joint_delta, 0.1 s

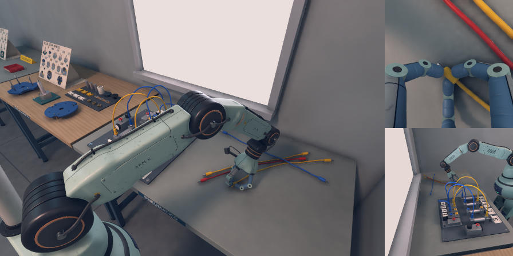R joints 23 63 60 2 83 -1, 467 -204 6, -48 20 -85, 78 -33 -52, 14, tips 0 -17 132, 13 6 132, -12 6 132. Torso joints 303. Base. Camera -50 -369 693, 65 46 -60, 57 -82 -1

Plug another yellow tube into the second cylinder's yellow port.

R501485503500513500486t500502499i495498497m504499498 B500500500
